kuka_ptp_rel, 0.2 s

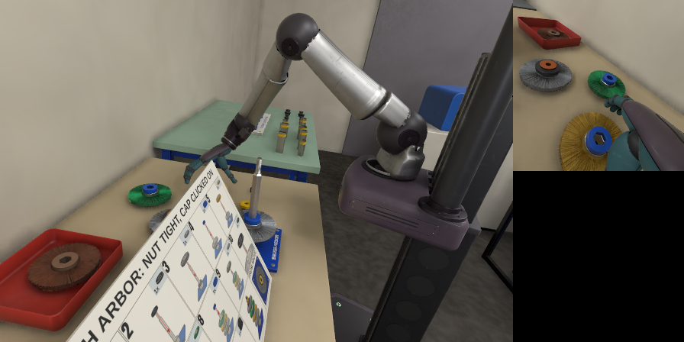R joints -24 58 -34 97 95 59 -105, 554 121 38, -19 21 -96, 73 69 1, 96, tips 15 -30 112, 21 124 112, 4 125 114, -12 125 109, -29 119 90. Torso joints 654. Base. Camera 61 796 478, 40 -82 -41, -87 -48 11

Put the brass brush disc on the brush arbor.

PTP_REL {A1 0.27, A2 1.81, A3 0.30, A4 -0.63, A5 1.44, A6 0.04, A7 -1.19}
